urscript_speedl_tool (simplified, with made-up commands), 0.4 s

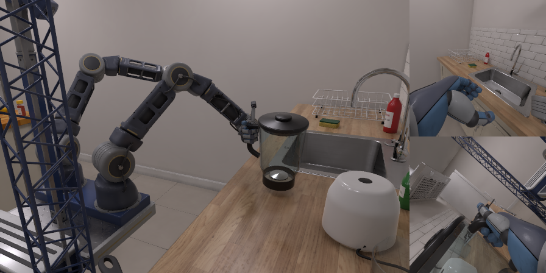R 177 294 890, 56 -18 -81, -81 8 -58, 0, tips 52 81 67, 18 39 62, 4 38 56, -10 40 55. L 20 262 1308, 56 53 -64, -76 0 -65, 43, tips 13 -11 104, 18 -67 105, 3 -67 105, -10 -68 102. Camera 491, -1 32 95, 100 2 0

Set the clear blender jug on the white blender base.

right: speedl(in_tool([0.140, 0.001, 0.166, 0.00, 0.03, 0.01]), a=5)
right: rq_move(255)
right: set_thumb([-0.007, 0.003, -0.002])
right: set_index([0.001, -0.003, -0.002])
right: set_middle([0.000, -0.003, -0.006])
right: set_ring([0.000, -0.001, -0.003])
left: speedl(in_tool([0.000, 0.000, 0.000, 0.00, 0.00, 0.00]), a=5)
left: rq_move(117)
left: set_thumb([0.000, 0.000, 0.000])
left: set_index([0.000, 0.000, 0.000])
left: set_middle([0.000, 0.000, 0.000])
left: set_ring([0.000, 0.000, 0.000])
